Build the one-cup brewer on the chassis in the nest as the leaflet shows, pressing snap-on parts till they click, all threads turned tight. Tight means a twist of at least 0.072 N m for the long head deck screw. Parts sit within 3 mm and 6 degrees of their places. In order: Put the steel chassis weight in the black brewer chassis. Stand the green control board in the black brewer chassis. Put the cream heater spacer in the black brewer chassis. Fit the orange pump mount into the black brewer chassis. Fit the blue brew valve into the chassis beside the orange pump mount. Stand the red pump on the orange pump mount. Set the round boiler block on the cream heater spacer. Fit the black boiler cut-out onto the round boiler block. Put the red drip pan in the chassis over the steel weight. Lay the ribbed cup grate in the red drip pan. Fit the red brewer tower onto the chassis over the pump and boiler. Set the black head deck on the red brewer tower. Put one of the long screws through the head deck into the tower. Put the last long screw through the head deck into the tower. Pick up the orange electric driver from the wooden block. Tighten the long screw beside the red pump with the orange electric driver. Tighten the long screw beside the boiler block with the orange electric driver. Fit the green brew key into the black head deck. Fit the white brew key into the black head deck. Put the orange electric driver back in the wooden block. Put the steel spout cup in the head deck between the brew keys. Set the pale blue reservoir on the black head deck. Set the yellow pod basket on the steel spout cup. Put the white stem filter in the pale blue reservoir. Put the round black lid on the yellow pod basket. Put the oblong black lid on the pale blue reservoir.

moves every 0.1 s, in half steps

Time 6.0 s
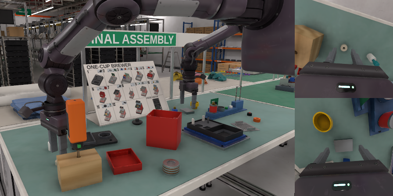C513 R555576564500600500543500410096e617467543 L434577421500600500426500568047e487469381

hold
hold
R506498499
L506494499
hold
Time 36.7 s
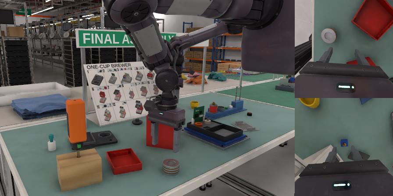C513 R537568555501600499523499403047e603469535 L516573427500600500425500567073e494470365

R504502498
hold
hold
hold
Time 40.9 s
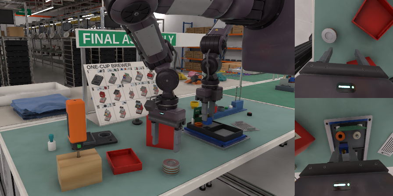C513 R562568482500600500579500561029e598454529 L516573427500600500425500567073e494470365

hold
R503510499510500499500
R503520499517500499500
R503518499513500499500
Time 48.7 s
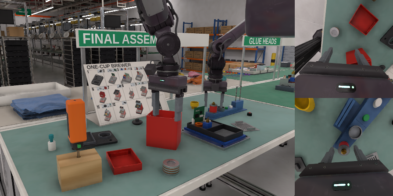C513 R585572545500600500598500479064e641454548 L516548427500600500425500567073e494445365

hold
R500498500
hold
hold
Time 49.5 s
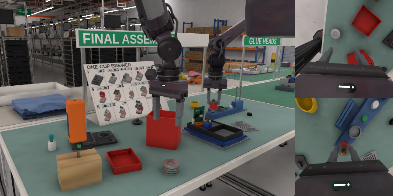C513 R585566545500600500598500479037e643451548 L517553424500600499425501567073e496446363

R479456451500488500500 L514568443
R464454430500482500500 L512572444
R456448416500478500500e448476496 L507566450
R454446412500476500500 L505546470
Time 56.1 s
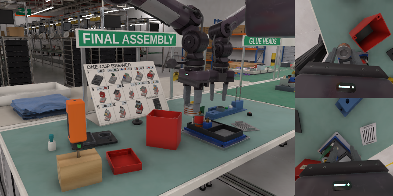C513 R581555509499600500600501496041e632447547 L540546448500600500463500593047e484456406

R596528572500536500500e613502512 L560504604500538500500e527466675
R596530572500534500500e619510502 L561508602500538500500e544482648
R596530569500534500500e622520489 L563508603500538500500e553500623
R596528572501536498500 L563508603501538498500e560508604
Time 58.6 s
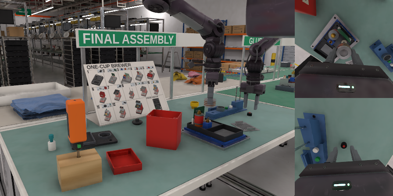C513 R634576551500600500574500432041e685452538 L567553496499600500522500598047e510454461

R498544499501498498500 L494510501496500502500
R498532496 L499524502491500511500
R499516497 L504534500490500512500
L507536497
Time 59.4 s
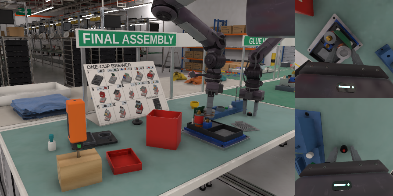C513 R634583551501600500574500433041e680456540 L567565497494600494522507597047e517461465

L498508496
R501500498 L494502494
L493500493505500496500
L493502493509500489500
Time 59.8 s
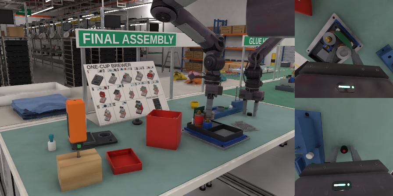C513 R634584551500600500574500433041e680456540 L566567496494600495522506597047e516462463

L493502493509500489500
hold
hold
hold
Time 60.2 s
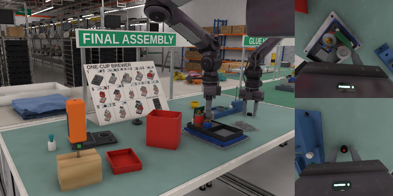C513 R634584551501600500574500433041e680456540 L566567496501600501522499598047e511462460

hold
hold
R498496496 L494498494
R496496495
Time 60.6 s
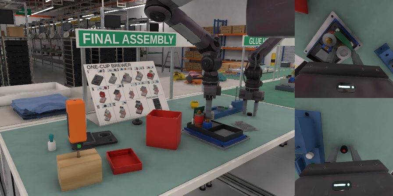C513 R634584551501600500574500433041e680456540 L566567496501600500522500598047e511462460

hold
hold
L498508496
L501516498
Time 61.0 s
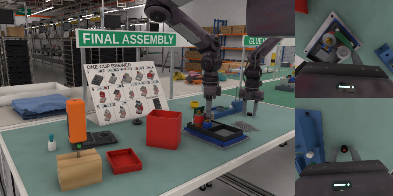C513 R634583551500600500574500433041e680456540 L566568496501600500522500598047e512462460

L501512498
R499498497
hold
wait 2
R499498497500500500471 L499498497501500498510
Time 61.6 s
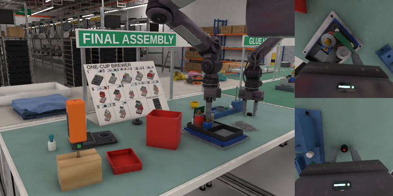C513 R633583551501600500574500433041e680456540 L566569496500600500522500598047e513463461

hold
hold
hold
hold
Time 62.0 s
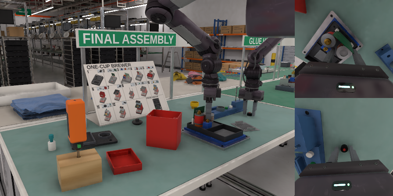C513 R633583551501600500574500433027e680456540 L566569496501600500522500598057e512463460

hold
hold
hold
R501494498 L499496497
R501470498 L499478497
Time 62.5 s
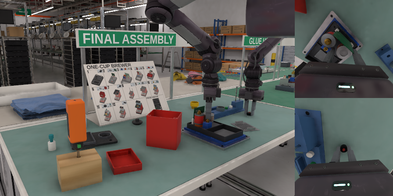C513 R634582551501600500574499433022e680456540 L566569496501600500522500598057e512463460

R495448492 L501454498
R475454475500490500500 L502434497e489462503
R451468458500478500500 L495426492500496500540e486454500
R425470439500468500500 L474446477499482502540
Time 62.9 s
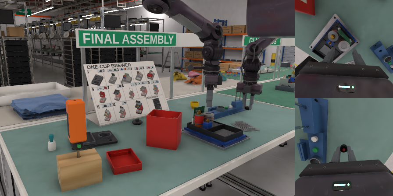C513 R626573545500600500581500442022e682453539 L566555495500600500519500598057e509455460

R407466426500460500500 L449472456500466500540
R402464420501458498500 L426484437500448500540
R402462420501458498500 L411484423498436499540
R404462419500458500500 L408484417498432499534
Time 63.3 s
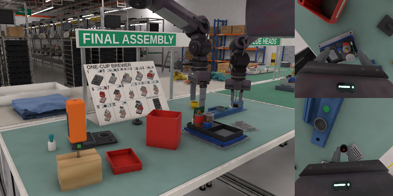C513 R604565528501600501596500471022e666455545 L548551481501600500477500597097e495453444

R406464420500458500500e391504519 L408486417500432500500e439486382
R406464420500458500500e380502510 L409490419499432502500e449484378
R405464422500458500500e377500501 L409494419499432502500e463486371
R405464422498458499500e377500489 L407498418500432500500e477486363
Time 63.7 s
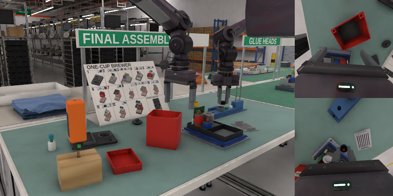C513 R586559512500600501600500499022e641456548 L531549466500600500436500577110e484450416

R407470423498458499500e379500478 L406500417500432500500
R415494428500462500500e390508469 L407502418500430500500
R429520439501468503500e411516465 L409508419498430499500
R461528464499482502500e451518476 L414526423497436501500
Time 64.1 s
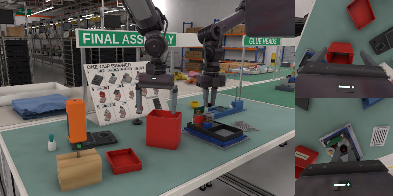C513 R565558495501600501595499530022e617458541 L507551445501600500404501527110e486448386

R491524492500494500500 L420546428499440502500
R505514503 L424558433499442502500
L425566434499444502500
L427568435500444500500
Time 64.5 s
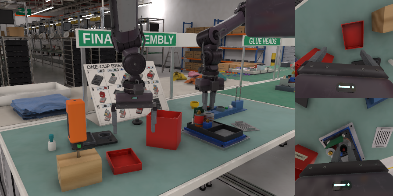C513 R566561496501600501595499531022e615460540 L490565431501600500402501483110e490449373

L432566439500450500500
L460548463501470503500
L490526489
L504510500
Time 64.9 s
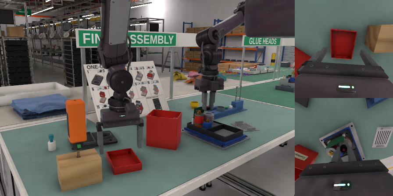C513 R565561495501600501595499531022e615460540 L482574424500600500407500464110e491450372

L505500503500500500500
hold
hold
L501498498
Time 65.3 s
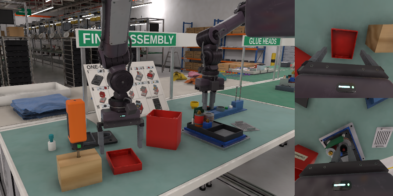C513 R565561495501600501595499530022e615460540 L482574424501600500407501464110e491451372

hold
R504500500 L504498500
R506500501 L505498503
hold
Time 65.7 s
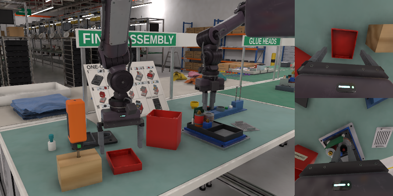C513 R566561496501600501595499530022e615460540 L482574424501600500407501464110e491451372

hold
hold
R504500500499500502500 L507520497
R509504501501500503500 L509538496
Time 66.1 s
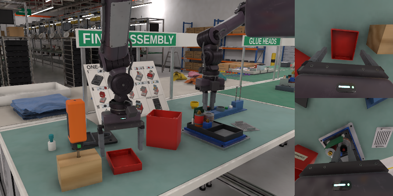C513 R566561496500600500595500530022e615460540 L483578424501600500407501464110e490451374

R507512500507500507500 L507534500499502502500
R503516499511500512500 L502518501e493506519
R503514499509500508500 L503506499502500501500e496500510
R503510499 Le497500508
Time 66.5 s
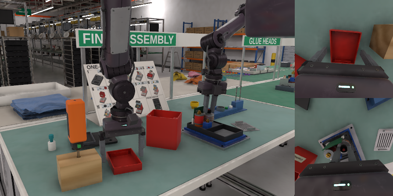C513 R566564496495600506595503530022e616461540 L483581424500600500406500465110e489453377

R505506496
R509502494
R508504495492500495500
R503504499485500490500
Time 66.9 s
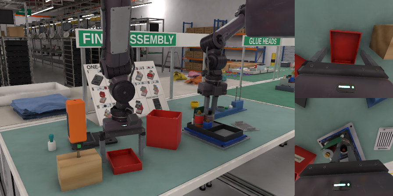C513 R567565495497600503595502530022e616462539 L483581424500600500406500465110e489453377

hold
R504502498497500498500
hold
hold
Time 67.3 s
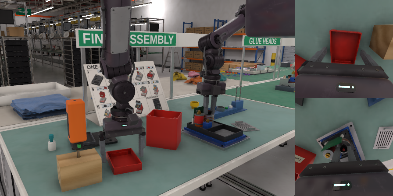C513 R567565495499600500595501530022e616462540 L483581424500600500406500465110e489453377

R503512499
R501520503
hold
R502518501
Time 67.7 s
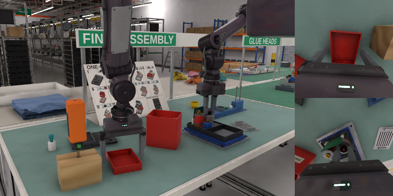C513 R567565495499600500595501530022e616462539 L483581424500600500406500465110e489453377

hold
hold
R502510501
R502502501500500500513 L502498501500500500472
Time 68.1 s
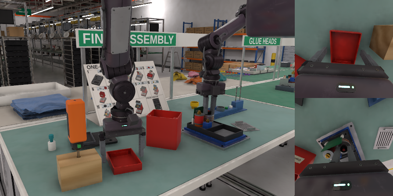C513 R567565496500600500595500530022e616462539 L483582424500600500406500465110e489453377

R502500501
hold
hold
hold
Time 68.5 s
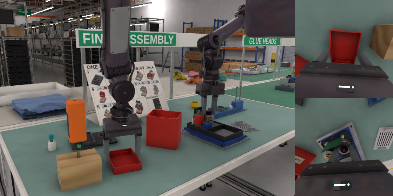C513 R566566496500600500595500530035e616462539 L483581424500600500406500465086e489453377

hold
R503492499 L503496499
R503456499 L503480499500500500495
R506424501500502500540 L501458498
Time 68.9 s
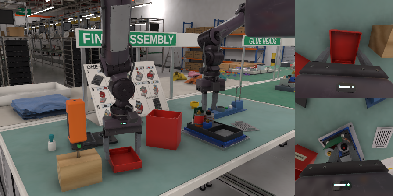C513 R566559496499600500595501530035e616460540 L483579424500600500406500465086e489452376

R523440505500520500540 L503440499
R541474509500540500540 L507430500500502500500
R559488516500558500540 L524432510500508500500
R572492521500570500540e567498521 L546438521498516499500
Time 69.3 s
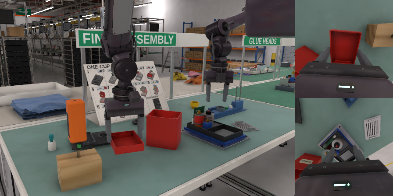C513 R576553498500600500600500496066e625458544 L486564425500600501405500469086e493448368

R574508521498576499540 L564432533497522501500
R574526521498578499537 L578420542500528500500
R575540519500576500500 L588426544500534500500
R575548519500576500500 L596440546500536500500
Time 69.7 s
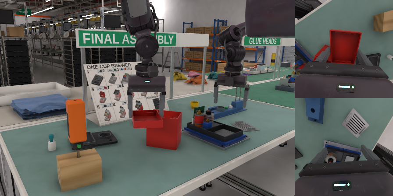C513 R592559503500600500581500441110e643461547 L503548435500600500400500491086e493446368

R574552521500576500500 L606464552500538500500e463502581
R574554521500576500500 L611486556498542499500e457508614
R572554521500574500500 L613496557498544499500
R564550519500566500500 L615500558500542500500
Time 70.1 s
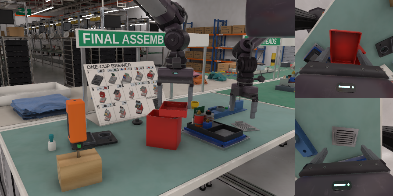C513 R608571508500600500535500406110e662465544 L527545447500600500403500523086e485449391

R541540509500540500500 L615500558501542498500
R516526501e507504497 L616504556501544498500e516522670
R503512499e494500501 L613514554500542500500e538510677
R498502499500500500500e496500502 L608528554500542500500e561502670
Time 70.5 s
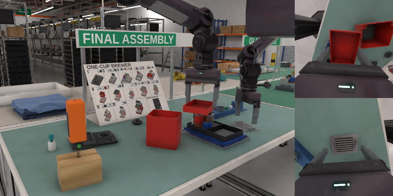C513 R612576509500600500524500403110e667466542 L552548460500600500415500553086e488453428

Re497500501 L606542552501540498500e577510648
L604550549501540498500e585530617
L599556545501538498500e586546589
L588556541501534498500
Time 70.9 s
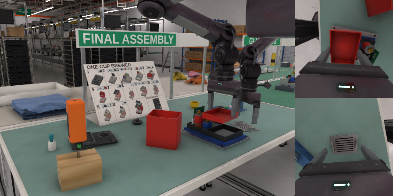C513 R612576509500600500524500403110e667467542 L574560471500600499435500576086e506459456

L552544523503520499500
L516528505e515526502
L499512497e500516493
L498502496500500500500e498506496
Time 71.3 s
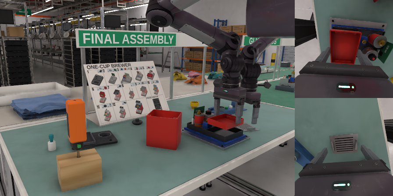C513 R611576509500600500524500403110e666467542 L579565474500600500439500579086e513466460

hold
hold
R504526498 L498500499
R505546496 L495504497500498500500
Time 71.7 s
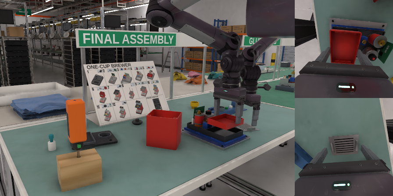C513 R612580509500600500524500403110e666468542 L579565474500600500439500579086e513466460

R504534498 L492512497501498506500
R499510497 L494520499501500510500
L498522496502500508500
L499520497
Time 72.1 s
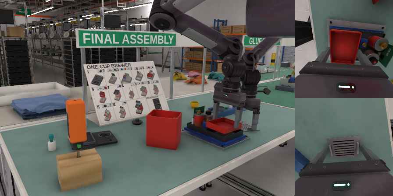C513 R612583509500600500524500403110e665470541 L578570474495600501438496579086e516468461

L501516498
L501510498
L506504494
L511504493499500497500
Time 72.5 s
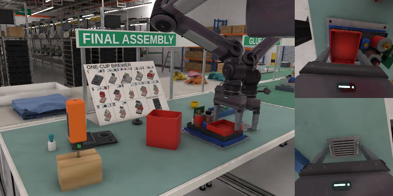C513 R612583509500600500524500403110e665470541 L578572474495600502438495579086e517470461

L510506495497500493500
L507508497495500490500
R501498498
L507500497500498496500
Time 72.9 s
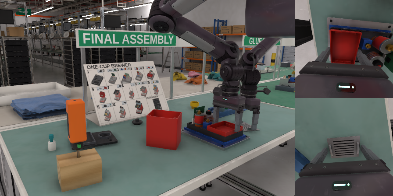C513 R612583509500600500524500403110e665470541 L579573474499600499439500579086e515470459

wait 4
R499500497
hold
R500498496
hold
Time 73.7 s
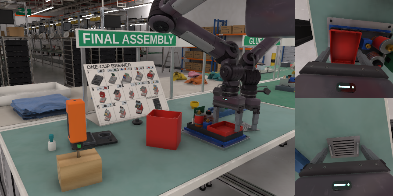C513 R612583508500600500524500403110e665470541 L579573474499600500439500579086e515470459

hold
L501504498
L498510499
L497508498
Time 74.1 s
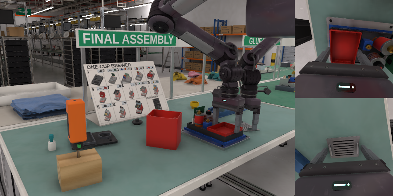C513 R612583508500600500524500403110e665470541 L578575474500600500438500579086e514471459

hold
hold
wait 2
R498498499502500501475 L499498497500500500510
L499498497500500500508
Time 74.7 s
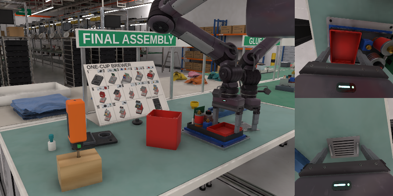C513 R612583509499600500524500403110e665470541 L578574474500600499438500579086e514471458

hold
hold
hold
hold
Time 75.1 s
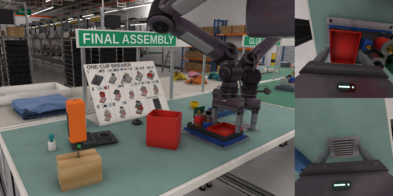C513 R612583509499600500524500403093e666470541 L578574474500600499438500579094e514471458

L499496497
L499480497
R499496497 L499462497
R497480493501496498500 L499444497
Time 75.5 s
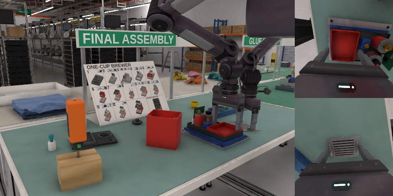C513 R612583508499600500524500403093e666470541 L578570473500600499438500579094e513469459

R491460487500486500500 L495432497500502500516e487460506
R476450473500462500500e470484514 L474438493500512500500e471452494
R462448459500440500500 L446452488500526500500e453452473
R454448452501430498500 L413458481500538500500e433440449
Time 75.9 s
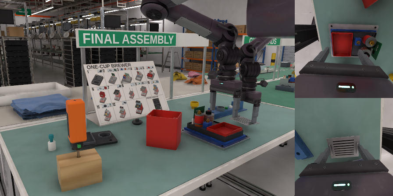C513 R607573503499600500549500413093e659467544 L572557473500600500446500584094e506459456

R453448451501426498500 L390460476500548500500
R453452451500426500500 L382468473500554500500
R455458451500428500500 L380476472500558500500
R457464452500428500500 L380482472500558500500
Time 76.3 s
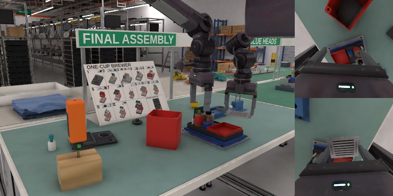C513 R597563493500600500588500453093e642466545 L547550467500600500483500599110e490446436

R456468454500428500500e411486491 L380486472500558500500e459454389
R458474455500428500500 L378490476500558500500e471478388
R458484455500428500500 L386496478500554500500e483496399
R456500454500430500500 L431508483500534500500e493506444
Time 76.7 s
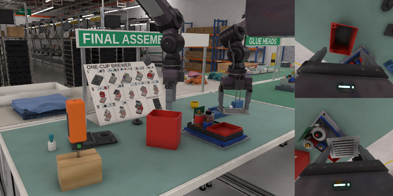C513 R588557484500600500600500501093e623463542 L523548463501600500521500598110e483440411

R458516455500430500500 L478514493e498514485
R461528457499430502500 L500510500e499512502
R465536462499436502500 Le499506506
R480532476500462500500
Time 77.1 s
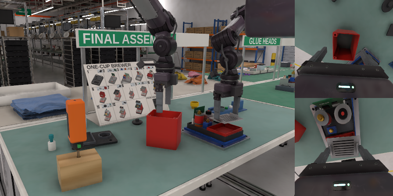C513 R577563474500600500582500557093e608466534 L517550461501600500531500595110e483442408

R495524490500488500500
R501512498
R504502500501500503500
hold
